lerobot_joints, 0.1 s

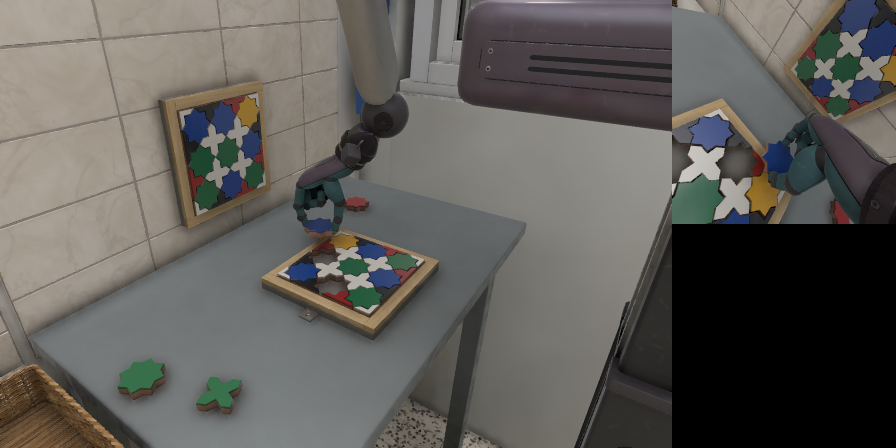R joints 2 79 -13 109 -32 -50 11, 454 -35 66, 0 0 -100, 95 31 0, 27, tips 15 16 125, 15 73 126, 7 44 64, -10 41 57, -22 41 52. Torso joints 972. Base. Camera -7 540 449, 52 -71 -47, -81 -59 -1
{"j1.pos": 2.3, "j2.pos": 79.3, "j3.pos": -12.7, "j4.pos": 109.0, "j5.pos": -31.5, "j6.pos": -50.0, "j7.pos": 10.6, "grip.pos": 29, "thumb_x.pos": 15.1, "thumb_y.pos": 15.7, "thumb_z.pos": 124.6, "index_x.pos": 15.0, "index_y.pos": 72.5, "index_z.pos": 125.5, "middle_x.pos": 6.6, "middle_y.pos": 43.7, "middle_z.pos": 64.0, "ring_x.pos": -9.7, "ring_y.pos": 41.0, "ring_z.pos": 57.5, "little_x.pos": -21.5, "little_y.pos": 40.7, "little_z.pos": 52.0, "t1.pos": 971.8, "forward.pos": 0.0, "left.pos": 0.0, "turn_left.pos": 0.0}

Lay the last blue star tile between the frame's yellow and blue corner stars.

{"j1.pos": -1.7, "j2.pos": 82.1, "j3.pos": -11.2, "j4.pos": 113.2, "j5.pos": -27.0, "j6.pos": -55.3, "j7.pos": 5.0, "grip.pos": 13, "thumb_x.pos": 15.2, "thumb_y.pos": 30.8, "thumb_z.pos": 121.7, "index_x.pos": 16.8, "index_y.pos": 56.9, "index_z.pos": 122.3, "middle_x.pos": 6.6, "middle_y.pos": 44.4, "middle_z.pos": 62.8, "ring_x.pos": -10.6, "ring_y.pos": 41.7, "ring_z.pos": 56.9, "little_x.pos": -21.1, "little_y.pos": 40.5, "little_z.pos": 52.1, "t1.pos": 972.2, "forward.pos": 0.0, "left.pos": 0.0, "turn_left.pos": 0.0}
